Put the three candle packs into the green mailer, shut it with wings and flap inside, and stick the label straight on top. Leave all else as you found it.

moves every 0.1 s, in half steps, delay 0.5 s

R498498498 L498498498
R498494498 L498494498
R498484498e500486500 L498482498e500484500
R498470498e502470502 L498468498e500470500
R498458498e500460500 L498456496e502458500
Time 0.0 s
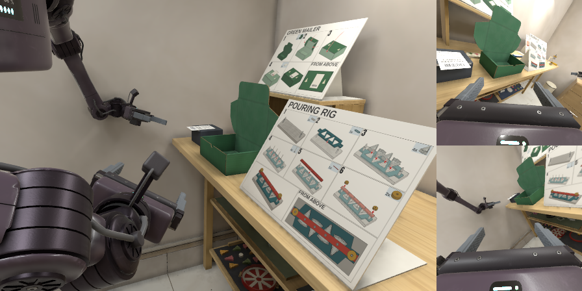C516 R475555360500510599590544496110e415503261 L444560523590517461466472410110e368489502

R498448498e500454498 L498446498e502448504
R498448498e500454498 L500448498e502448504
R500456496e500458500 L500456498e500458500
R498458496e500460500 L498456498e500460500
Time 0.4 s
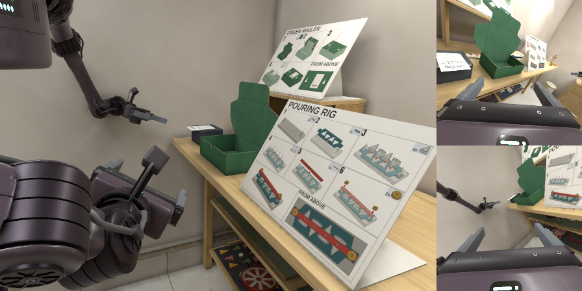C516 R475553361500510599590544496110e415501261 L444559523590517461466472410110e368487502

R498458498e500460500 L498456498e500460500
R498460498e502460502 L498458496e500460500
R498458498e502460502 L498456498e500458500
R498458498e502460502 L498458498e500460500
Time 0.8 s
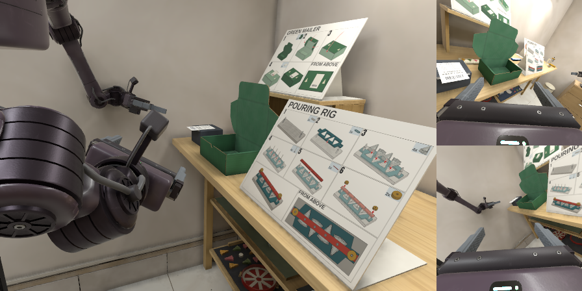C516 R475541361500510599590544496110e415491260 L444547523590517460466472410110e368476503

R498462498e502462502 L498462498e500464498
R500470498e502466504 L498468498e500472496
R498482498e502478504 L498482498e500484496
R498494498 L500494496
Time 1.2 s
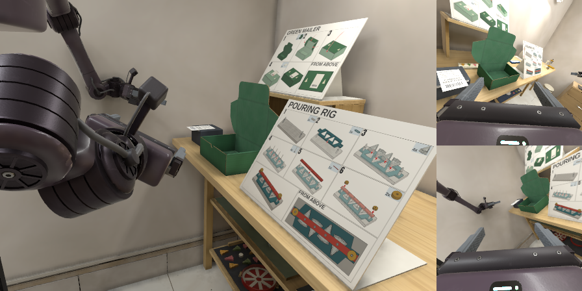C516 R475532360500510599590544496110e415482260 L444538523590517460466472410110e368467503

hold
hold
hold
R495500495500502500460 L498498498500498500472
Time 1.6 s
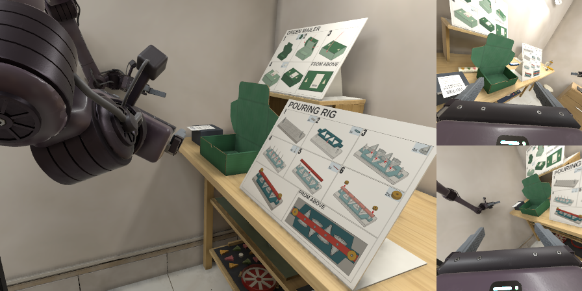C516 R475525361500510599590544495110e415474261 L444531523590517461466472410110e368459502

R488506487492508501460 L505508491498494500500
R477516479482516504460 L514520482494486501500
R461532458467530508500e453424457 L529536470486474504500
R447544442455542511500 L537554457481464508500
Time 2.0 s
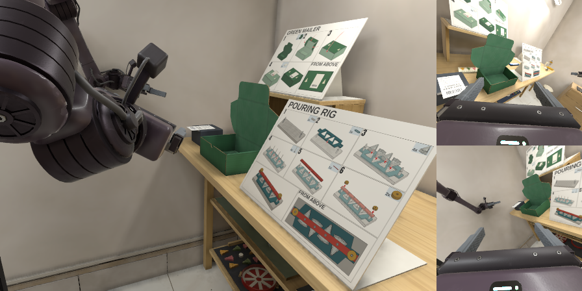C516 R475525361500510599590544496110e415473261 L444531523590517461466472410110e368459502

R433550429445552515500 L542568443476458515500
R426554422439558515500 L543576435470454520500
R426552418437560515460 L540576427467452526500
R430550418441558515460 L535574421463454531500
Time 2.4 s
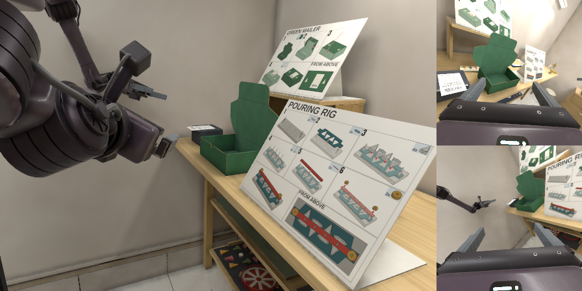C516 R472528357509520598588545483110e411469258 L447534521593516467474468409095e368459502

R437542429449548512472 L526570414462454537500
R449532444461536511500 L517562405461454541500
R468520466477522507500 L504548399459456547500
R484510484488510503500 L494534396460456551500
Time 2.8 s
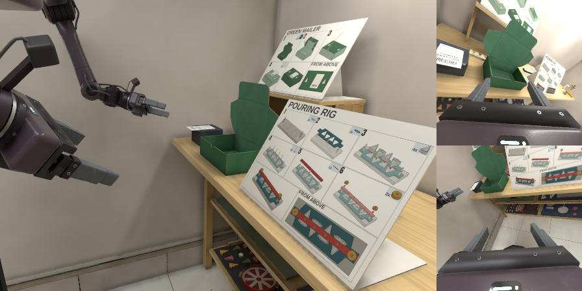C516 R457539342538560570566535434085e407442249 L456550508597523495508449415082e368461501

R493504495 L478510398466460554500
L462486402470464556500
L448460420480472549500
L440442439487478542500e472496487
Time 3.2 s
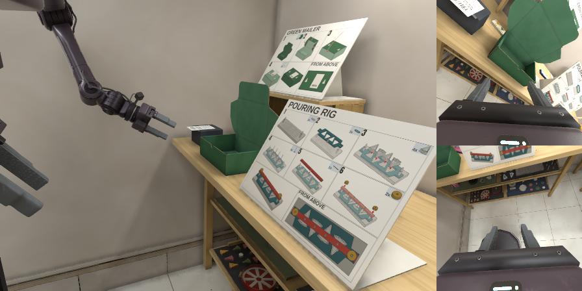C516 R445547328548582532538513408050e407439249 L462565488584552516551435443082e366467497

L445440460494486533500e454508469
L455446479499490522500e446522450
L471466491501494512500e456524455
L484484498501498506500e474516471
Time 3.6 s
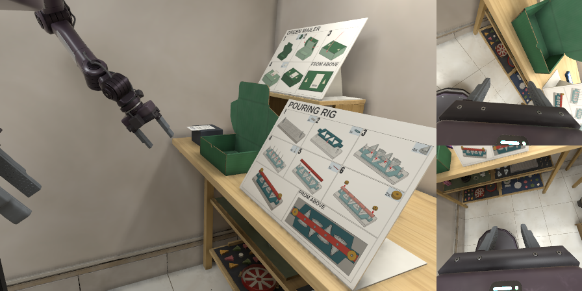C516 R444548327548583528536511407050e406441249 L458566468555581520582450474082e366469496

Le488508485
hold
hold
hold
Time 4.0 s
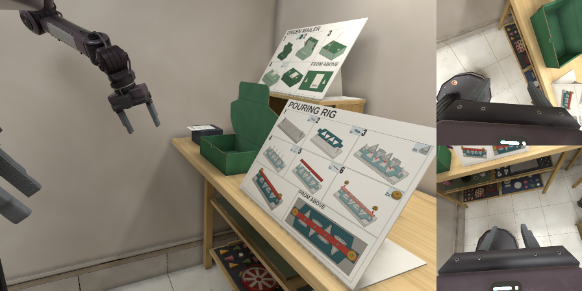C516 R444548327548583528536511407050e405441249 L446552458531593520595471488082e358470490

hold
hold
R496498500 L496498500
hold
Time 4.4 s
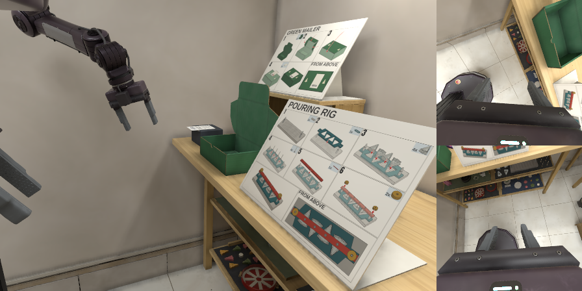C516 R444548327548583528536511407050e406441249 L445551457529594520595473488082e354472487

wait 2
B501500501
B506502503
B514505507
B522508512
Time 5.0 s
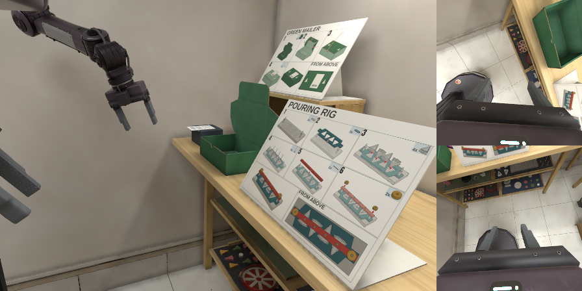C516 R444548327548583528536511407050e406441249 L445551458529594520595473488082e354472487

L506504503500500502500 B530511516
B537514519
L504502504 B542516522
B547517526
B551519528
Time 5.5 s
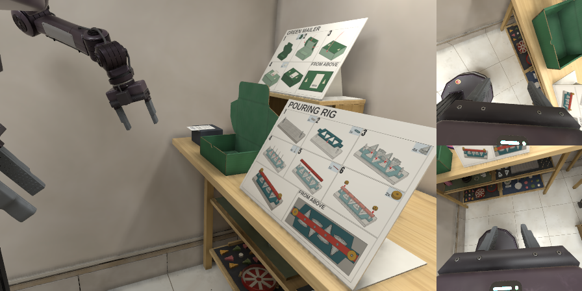C516 R446548328549583529537511408050e410441251 L446551459529593521595472489082e356472488

B555521529
B557522530
B559522532
B559522532
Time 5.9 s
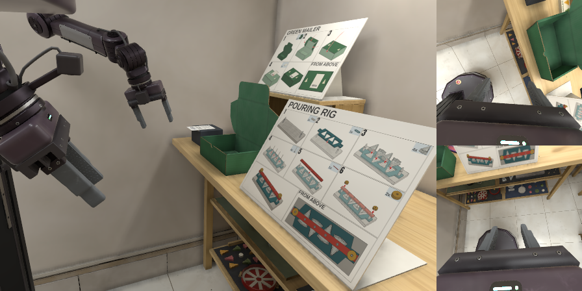C516 R465548339547583531542511410050e432441259 L457551469527594523596473494082e365472493

B558522531
B556521530
B553520529
B550519527
